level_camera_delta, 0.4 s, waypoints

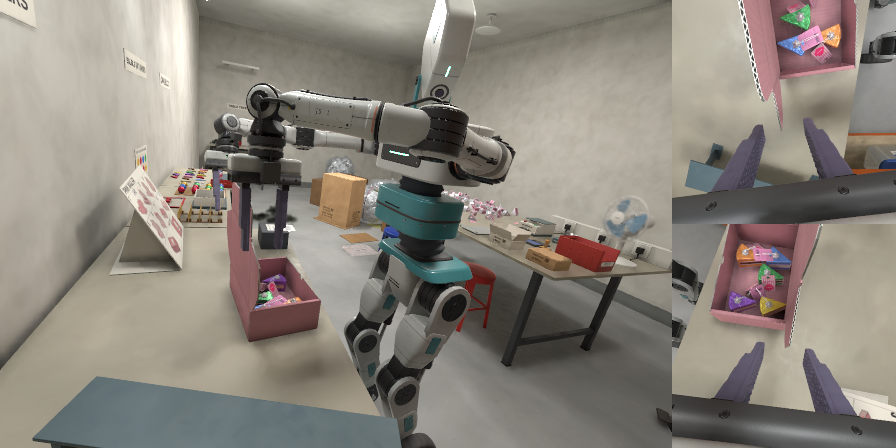R -295 266 907, 17 91 -36, -89 -1 -46, 54. L -116 230 562, 4 99 -10, 89 1 46, 54. Base. Camera 1236, 4 29 96, 99 -13 0

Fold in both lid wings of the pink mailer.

R504522491500500500497 L501525498 B500500500
